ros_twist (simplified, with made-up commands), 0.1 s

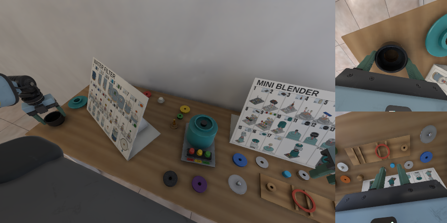R 462 -341 155, 0 1 -100, -2 100 1, 33. L 369 731 35, 0 0 -100, 87 -49 0, 79. Base. Head 22 48. Camera 192 29 556, 62 25 -74, 37 -93 0

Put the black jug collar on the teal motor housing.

right_twist: {linear: {x: 0.000, y: 0.000, z: 0.000}, angular: {x: 0.00, y: 0.00, z: 0.00}}
right_gripper: {position: 0.033}
left_twist: {linear: {x: 0.000, y: 0.000, z: 0.020}, angular: {x: 0.00, y: 0.00, z: 0.00}}
left_gripper: {position: 0.072}
cmd_vel: {linear: {x: 0.000, y: 0.000}, angular: {z: 0.00}}
head: {pan: 0.00, tilt: 0.00}
